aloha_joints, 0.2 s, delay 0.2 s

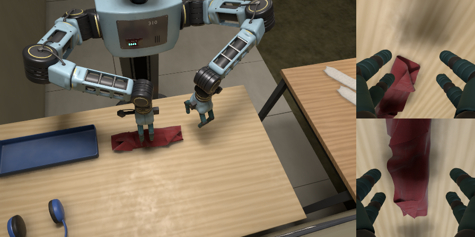R joints 109 27 -109 103 -76 77 76, 439 -66 105, 0 0 -100, -100 9 0, 88, tips 18 -52 131, 19 52 131, -19 52 131, -19 -52 131. L joints 123 37 -122 107 -68 73 80, 451 144 128, 0 0 -100, 94 35 0, 61, tips 18 38 131, 19 -38 131, -19 -38 131, -19 38 131. Torso joints 674. Base. Camera 904 -123 964, -47 19 -86, 26 96 7
[2.150, 0.648, -2.135, 1.867, -1.181, 1.275, 1.392, 0.54, 0.018, 0.038, 0.131, 0.019, -0.038, 0.131, -0.019, -0.038, 0.131, -0.019, 0.038, 0.131, 1.903, 0.480, -1.898, 1.801, -1.319, 1.349, 1.330, 0.79, 0.018, -0.052, 0.131, 0.019, 0.052, 0.131, -0.019, 0.052, 0.131, -0.019, -0.052, 0.131, 0.674, 0.000, 0.000, 0.000]

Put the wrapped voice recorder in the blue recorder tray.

[2.157, 0.666, -2.137, 1.876, -1.183, 1.288, 1.370, 0.54, 0.019, 0.039, 0.131, 0.019, -0.039, 0.131, -0.019, -0.038, 0.131, -0.019, 0.039, 0.131, 1.900, 0.465, -1.891, 1.798, -1.323, 1.347, 1.310, 0.79, 0.019, -0.053, 0.131, 0.019, 0.053, 0.131, -0.019, 0.053, 0.131, -0.019, -0.053, 0.131, 0.674, 0.000, 0.000, 0.000]
